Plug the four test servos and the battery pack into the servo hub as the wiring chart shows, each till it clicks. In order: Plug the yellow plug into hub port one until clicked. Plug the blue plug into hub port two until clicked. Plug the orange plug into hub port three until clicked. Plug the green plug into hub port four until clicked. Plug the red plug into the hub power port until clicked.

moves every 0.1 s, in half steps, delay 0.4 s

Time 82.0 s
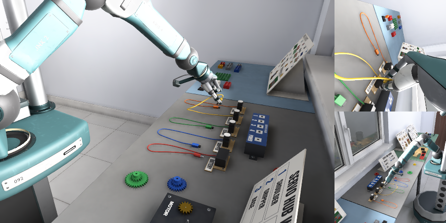C526 R551588463550585484539495592003t509532626i516555627m507545563e456493403

R501528499t507514497
R499520501m500499503
R497514503
R493508504
R489502502500498500500
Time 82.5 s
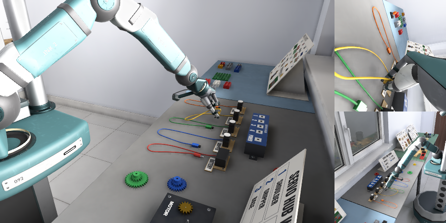C526 R551602463548586484540495591003t509531626i516554626m507544565e461500406

R487500504
R488500505500498500500
R490500504
R491498502
hold
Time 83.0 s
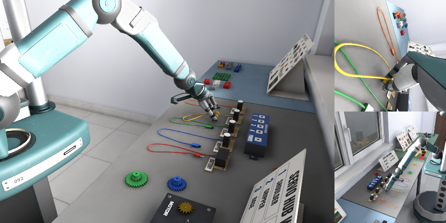C526 R549605464548586484539495592003t509530626i516553626m507544567e461501407

R499500501
hold
hold
R501494501
R501488501500498497500
R503490500494490487500
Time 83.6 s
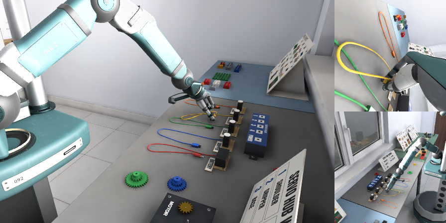C526 R547605465548586485539495592003t509530626i516553626m507544567e460500407

R501496499490482477500
R500502497487478471500
R502504496485478468500
R503506494485478468500
R500506494485480468500
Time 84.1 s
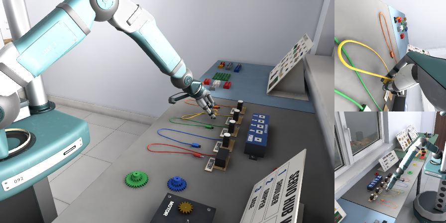C526 R548603465554583485533495594004t509530626i516553626m507544567e460500407

R502508496489486475500
R502510496492492485500
R499512499496496493500
R494510500
R492506500
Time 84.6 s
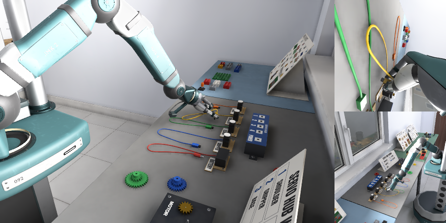C526 R549604464578561488514502599004t509530626i516553626m507544567e460501408

R489502499500498500500
R487502501
R487502501
R490502501
R492502500t506516496i501491497
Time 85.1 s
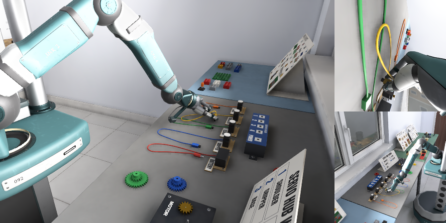C526 R548606464581557489511503599003t509530626i516553626m507544567e461502409

R494502500t507517496
Rt507518496i502490497m500500499
Rm500501498
hold
hold
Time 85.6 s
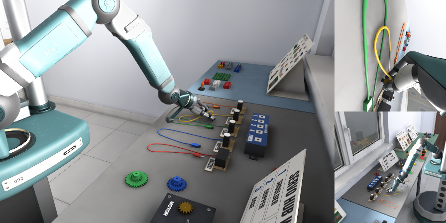C526 R546606464582557490510503599003t509530626i516553626m507544567e460501409

R497502500500500500500
R494504500t507515497i501490497
R490504501
R487504501499498501500i501491497m500499501
R487504501t508514497
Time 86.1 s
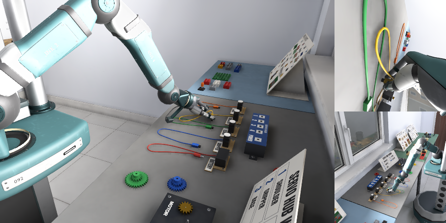C526 R546606464582557490510503599003t509532626i517554626m507545565e460501409

R487504501m500499502
R489504502t508513497
R489504502
R489506502500498500500
R490504501
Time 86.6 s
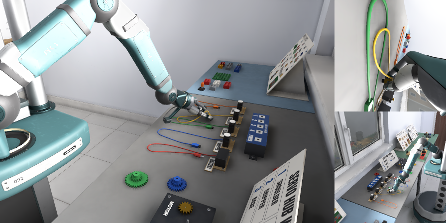C526 R543606464582557491508504600002t509532626i517554626m507544566e459500409

R493504501
Rt506515497i501494498m500500501
hold
hold
R500502500504504507500
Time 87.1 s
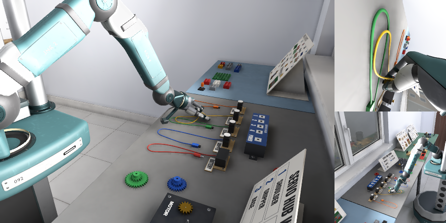C526 R541607464582557492507504600003t510530626i517553626m507544567e458500409

R501500501508510515500
R501498501512514522500
R501498501513516526500
R501498501514518528500
R503496503514520528500
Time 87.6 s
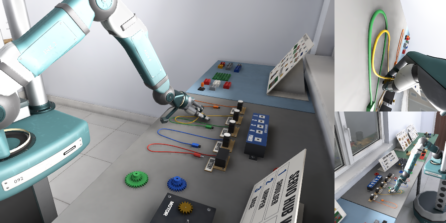C526 R541607464580559491509502600003t510530626i517553626m507544568e458500409

R503496503513520526500
R504496502513520523500t505514497i500494498
R503498500510518520500
R501498501509514516500
R501500501505508509500
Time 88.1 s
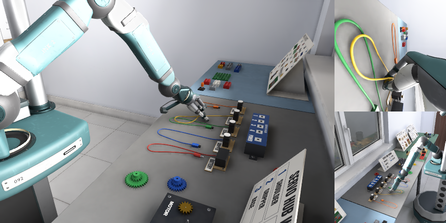C526 R541606465562577488526494596002t510531626i517552626m507544568e458498408

hold
hold
Rt504511498i501495499
Rt501504500i500498500
Rt500499500i500501500
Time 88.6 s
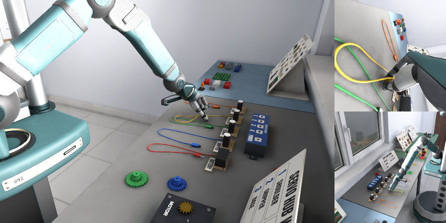C526 R541606465549586488538491592003t510531626i516553626m507544568e458498407

Rt500497499i499503500
Rt501495499i499504500
Rt504491498i499514499m500500503
Rt505496499i499511499m500500502
Rt504501499i499507499m500500502
Rt503504500i500501500m500500502
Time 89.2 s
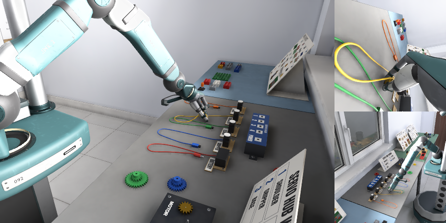C526 R541606465549586488538491592005t509529626i516555626m507544568e458498407

Rt503505500
Rt502504500m500500502
Rt502504500m500500502
Rm499500502
hold
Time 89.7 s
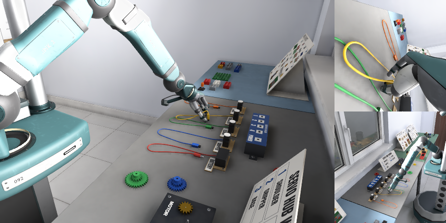C526 R541606465549586488538491592015t513525625i515566625m507544571e458498407

Rt502502499
Rt502501499m500500501
hold
Rt502499500
Rt501499500
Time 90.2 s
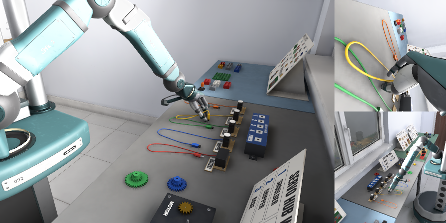C526 R541606465549586488538491592010t515529625i515566626m506543573e458498407

Rt501498501
R499502499
Rt501498501
Rt501497501
hold
Rt501496501
R497500500t501494501i500501500
R496498498
R494494500497496497500t501495500
R492492500495492491500
R492490500492486485500t499500500
R492492500488482481500t499502500
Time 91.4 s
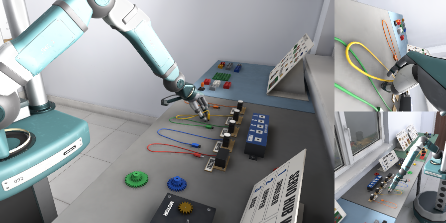C526 R541606465549586488538491592010t515529624i515566626m506543574e458498407

R493492498487482480500
R493494498487482480500
R494496500488484481500t500501500
R494498500491486484500
R496498498493492490500
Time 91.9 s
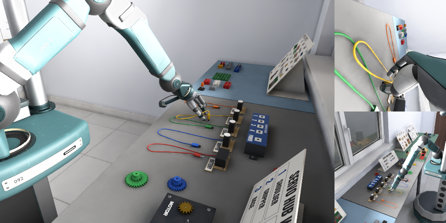C526 R539604465559580488528494596015t516525625i516567626m506543574e456496407

R499498499497496494500
hold
hold
R503502497499498496500t500502499i500498499
R507504493499496490500t500501500i500499500
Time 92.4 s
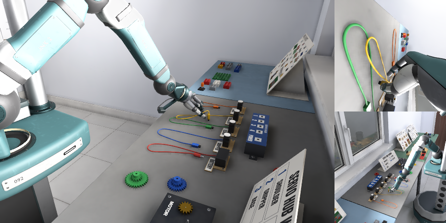C526 R538602465572569490515500599013t515527625i516567626m506543574e455495407

R510506491498496486500
R512506492498496483500
R512502495
R510500499499500496500
R508500500
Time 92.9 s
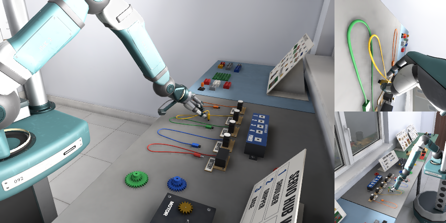C526 R539603464575565490513500599011t516528624i516565625m506543574e456496407

R507500499
hold
hold
hold
R500500500t500506500i500494500
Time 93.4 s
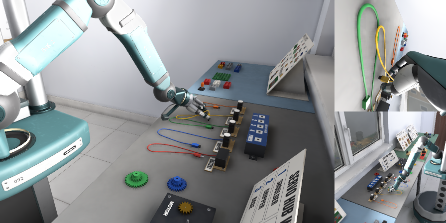C526 R542603463580559491511500599012t516528625i516566626m506543574e457498408

hold
Ri500494500
Rt499505500i500494500
Rt499503500i500497500
Rt500504498i501495498m500500499
Rt501506498i501494498m500500497
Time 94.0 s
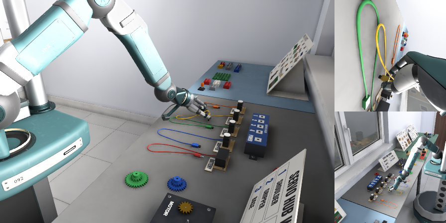C526 R543603463580559491511500599005t516532625i516561626m506543574e458498408

Rt501508498i501492498
Rm500500497
Rm500500497
Rm500500497
hold
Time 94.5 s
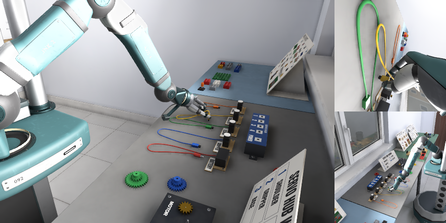C526 R543603463580559491511500599003t515534624i516559626m506544573e458498408

Rm500500497
R497500500
R496502501
R493504501
R492504500500498500500
R493502501
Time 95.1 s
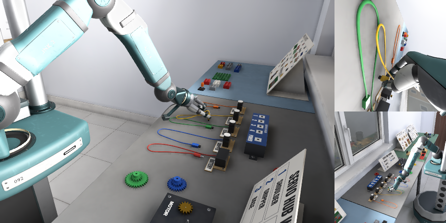C526 R542603463580559491511500599002t515534625i516559626m506544568e458498408

hold
hold
R499502499
hold
R500496500t503511497i502489496m500500499
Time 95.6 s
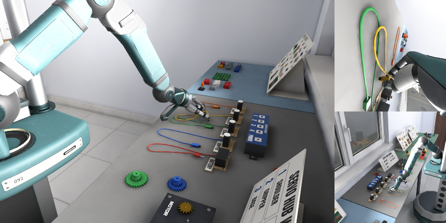C526 R541603463581559492510500599002t515534625i516559626m506544567e457498408

R500484500t503512496i502487495m500501498
R504460499503502503500m500500497
R514430498505508509500i502488496m500500497
R533414495508512515500t501512496m500501498
R556412490509518519500
